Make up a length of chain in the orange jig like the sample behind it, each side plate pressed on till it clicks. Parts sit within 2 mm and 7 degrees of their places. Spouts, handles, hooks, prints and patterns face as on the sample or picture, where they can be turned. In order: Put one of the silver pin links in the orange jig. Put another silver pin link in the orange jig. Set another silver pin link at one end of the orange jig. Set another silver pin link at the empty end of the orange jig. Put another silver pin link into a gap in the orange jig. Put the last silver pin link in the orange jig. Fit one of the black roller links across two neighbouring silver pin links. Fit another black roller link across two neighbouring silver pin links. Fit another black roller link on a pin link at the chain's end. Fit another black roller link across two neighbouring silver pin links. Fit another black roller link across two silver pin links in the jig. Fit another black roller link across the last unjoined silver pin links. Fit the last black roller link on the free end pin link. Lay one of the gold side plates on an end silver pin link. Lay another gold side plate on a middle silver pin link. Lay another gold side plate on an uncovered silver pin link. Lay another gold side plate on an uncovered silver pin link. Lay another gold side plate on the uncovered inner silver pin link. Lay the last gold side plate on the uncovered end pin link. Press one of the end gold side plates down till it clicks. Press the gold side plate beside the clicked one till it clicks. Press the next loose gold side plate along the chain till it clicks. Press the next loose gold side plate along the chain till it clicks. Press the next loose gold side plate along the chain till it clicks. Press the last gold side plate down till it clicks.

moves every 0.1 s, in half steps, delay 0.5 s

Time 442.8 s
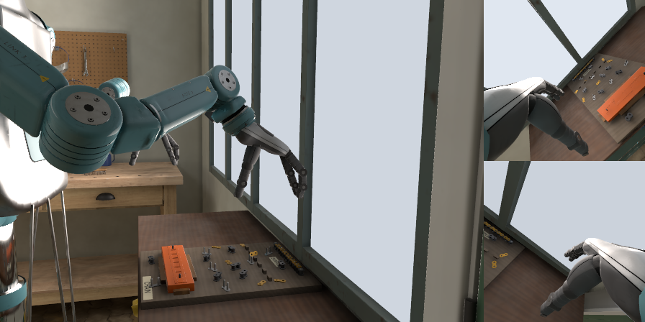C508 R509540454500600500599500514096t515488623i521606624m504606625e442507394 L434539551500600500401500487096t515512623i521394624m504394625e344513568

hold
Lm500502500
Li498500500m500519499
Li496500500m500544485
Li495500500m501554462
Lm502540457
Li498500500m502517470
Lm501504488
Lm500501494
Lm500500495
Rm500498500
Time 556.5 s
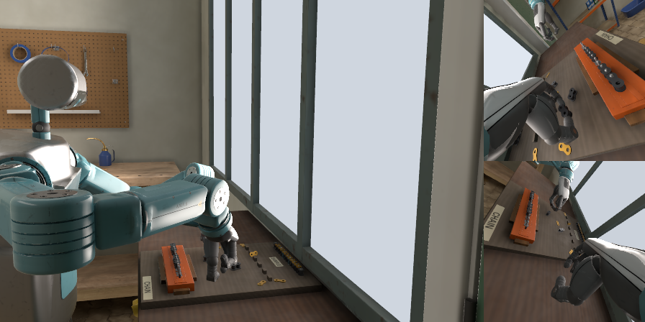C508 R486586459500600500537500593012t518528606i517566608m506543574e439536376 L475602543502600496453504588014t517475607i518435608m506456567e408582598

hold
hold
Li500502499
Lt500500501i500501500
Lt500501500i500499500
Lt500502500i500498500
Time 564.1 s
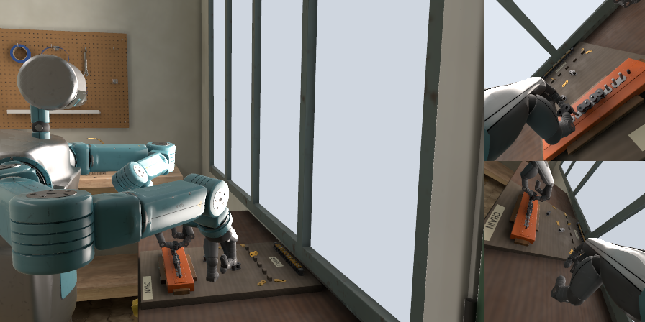C508 R486586458500600500537500593012t518528606i517566608m506543574e439536376 L453594521504600501403505477001t518466606i519444608m506455565e432541588

L500502502486504497500
L501504504477506492500
L499504504483506494500
L500504502
L500506498
L500508498
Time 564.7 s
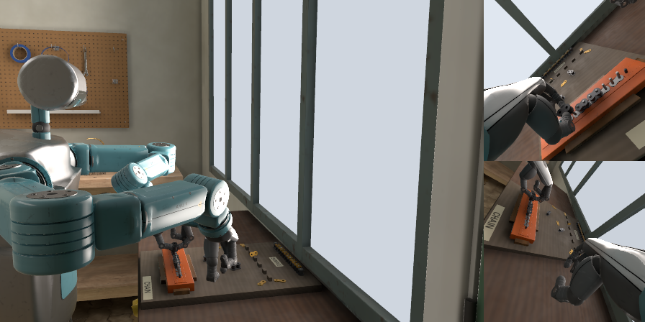C508 R486586458500600500537500593012t518528606i517566608m506543574e439536376 L454594521505600497403504478001t518466606i519444608m507456563e431542590

L500508500
L500508500
L500510500
L500512500
L500512500
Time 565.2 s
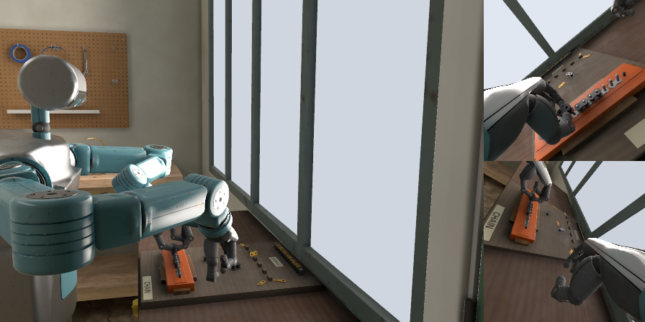C508 R486586458500600500537500593012t518528606i517566608m506543574e439536376 L454596521508599489402505480001t518466606i519444608m507456563e428545595

L500512500
L500508500
hold
hold
Lt500498499
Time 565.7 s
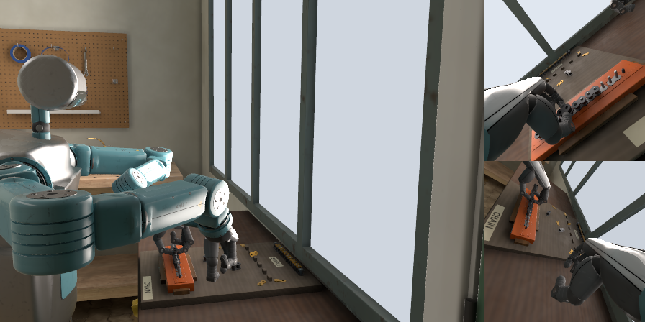C508 R486586458500600500537500593012t518528606i517566608m506543574e439536376 L454598521508599489402505480001t518466606i519444608m507456563e428547595

Lt500499499i500503498
Lt500500499i500499500
Lt500501500
Lt500502500i500498500
Lt500503501i500498500
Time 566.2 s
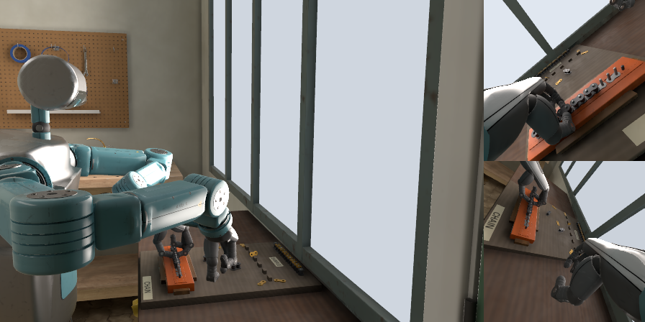C508 R486586458500600500537500593012t518528606i517566608m506543574e439536376 L454599521508599489402505480001t518466607i519444608m507456563e428547595

Lt500504500i500497500
Lt499508501i499490499m500501504
Lt498511499i498486499m500501507
Lt499508500m500501507
Lt499505500i499495500m500500506
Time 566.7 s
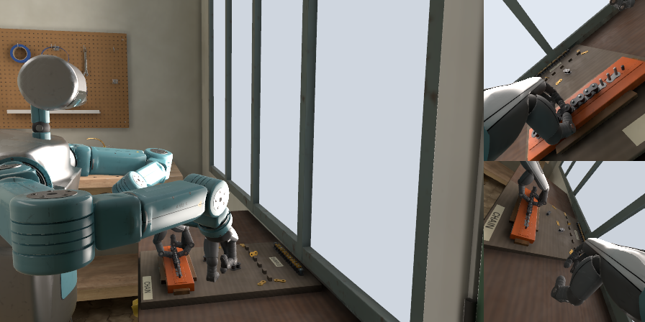C508 R486586458500600500537500593012t518528606i517566608m506543574e439536376 L454599521508599489402505480005t518469607i519442608m507456563e428547595

Lt500499500m500500504
hold
Lm500500502
hold
L500492500
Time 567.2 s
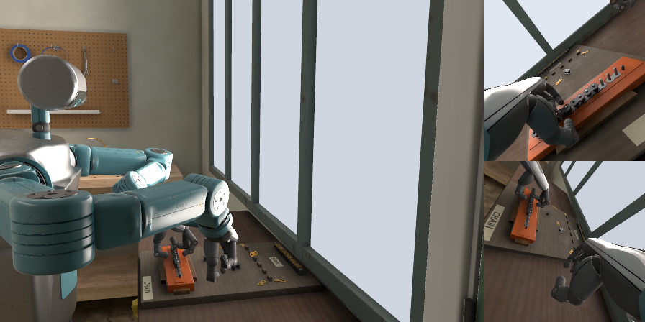C508 R486586458500600500537500593012t518528606i517566608m506543574e439536376 L454599521508599489402505480022t516480607i517428608m507457571e428547595

L500482500
L507468504500504500500e497470512
L517458508502512500500
L530464513504528501500
L540480520508544502500
L550494524508552502500
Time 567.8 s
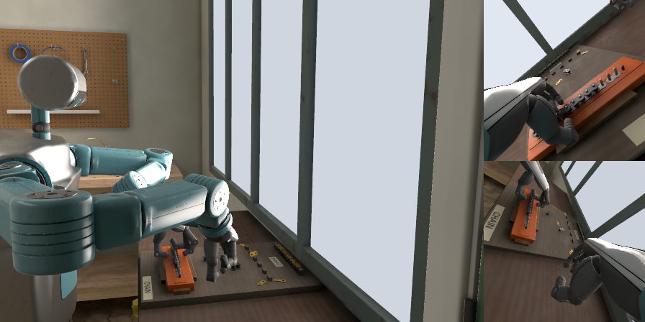C508 R486586458500600500537500593012t518528606i517566608m506543574e439536376 L454598521508599489402505480021t516478606i517428608m506457574e428546595

L554498525508556500500
L552502525509556498500
L546506523509556498500e479484520
L538518520507544498500
L528530513505526497500
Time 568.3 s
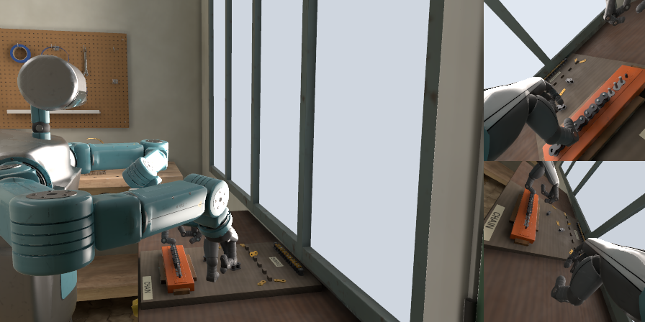C508 R486586458500600500537500593012t518528606i517566608m506543574e439536376 L462591525504600492401504509021t516478606i517428608m506457574e422539604

L515536508502512499500
L505534503
L502524500
hold
hold
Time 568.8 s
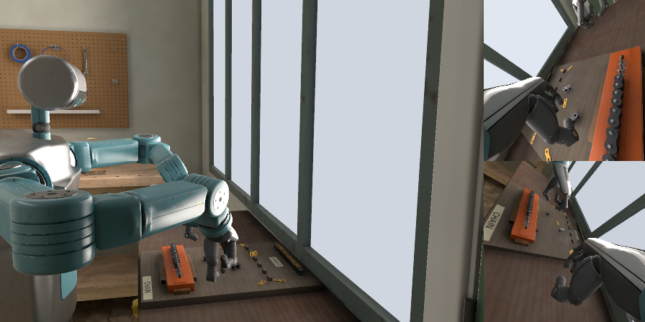C508 R486586458500600500537500593012t518528607i517566608m506543574e439536376 L473593531503600498412504548021t516478606i517428608m506457574e417537609

hold
L500510500t500497500i500503500
L500520500t501496500i501505500
L500526500t501496500i501505500
L500524500i501505500
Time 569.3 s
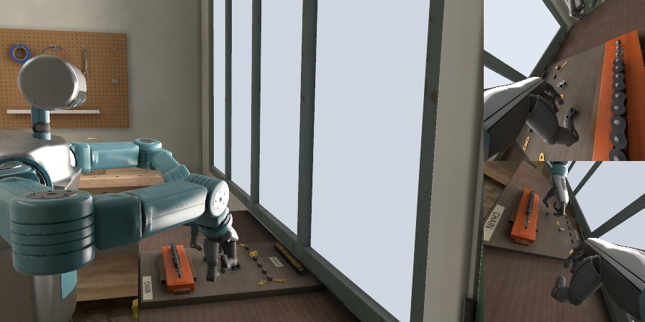C508 R486586458500600500537500593012t518528606i517566608m506543574e439536376 L474599531503600498414503551021t516478606i517428608m506457574e417540608

L500516500t500498500i500505500
Lt500498500i500505500
Lt500497500i500505500
Lt500497500i500505500
Lt500496500i500505500
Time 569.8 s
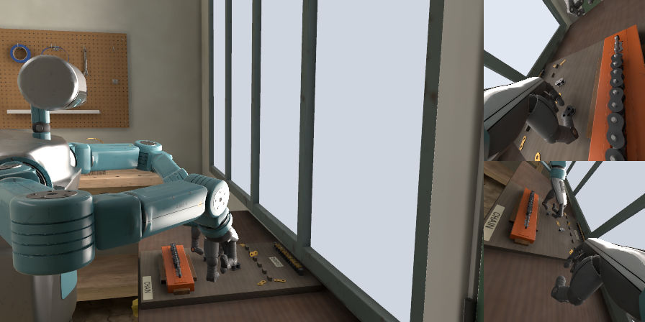C508 R486586458500600500537500593012t518528606i517566608m506543574e439536376 L474604531503600498414503551014t517474606i518433608m506457574e417543608

Lt500496500i500505500
Lt501496500i501505500
Lt501496500i501505500
Lt500500499i500501499
Lt500498498i500503498m500500498
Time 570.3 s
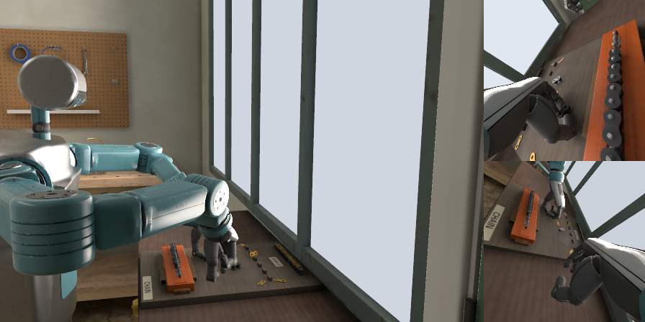C508 R486586458500600500537500593012t518528606i517566608m506543574e439536376 L474605531503600498414504551006t517470607i518441608m507457574e417544608

Lt500497497i500504497m500500497
Lm500500497
L500498500t500498499i501503498m500500497
L499490498t500499499m500500497
L496480491500498500500m500500497
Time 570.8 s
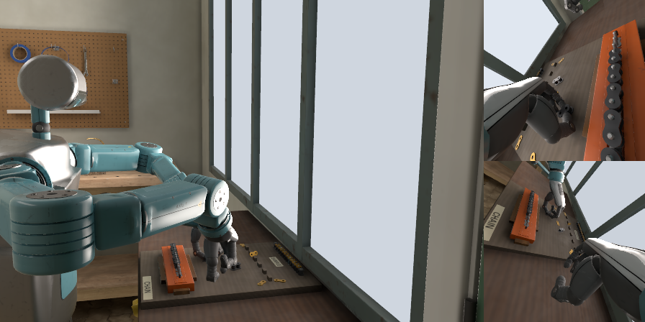C508 R486586458500600500537500593012t518528606i517566608m506543574e439536376 L474605531503600498414504551002t517467607i519445608m507457574e417544608

L490472475500486500500m500499498
L482472455500470500500e533492467
L472472436500456500500e550494444
L465472422498448500500e563498418
L463474415498444500500t500498499i500504498m500500499e568500397
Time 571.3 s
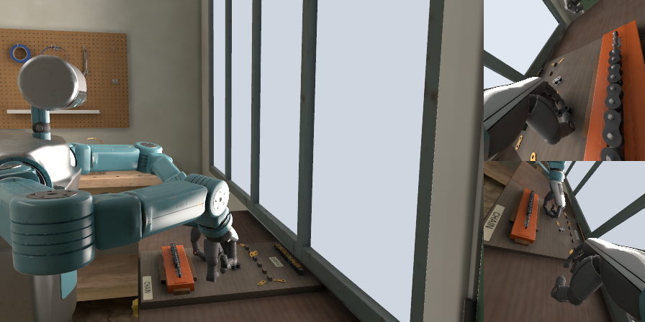C508 R486586458500600500537500593012t518528606i517566608m506543574e439536376 L474604531503600498414503550001t518466606i519444608m507457569e418543608

L462476417500444500500t500497499i500505498e566500380
L466478426500446500500m500500498e554502379
L472484438500452500500t500496498m500500497e537490388
L480494456500468500500i501505497e522484419
L486504472500484500500m500499498e510486451
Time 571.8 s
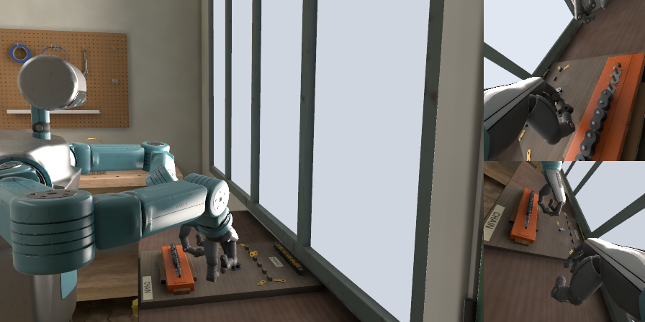C508 R486586458500600500537500593012t518528606i517566608m506543574e439536376 L466595513504600498401504513001t518466606i519444608m507456568e431542591

L493508486m500499498e505494481
L499506496
hold
hold
hold
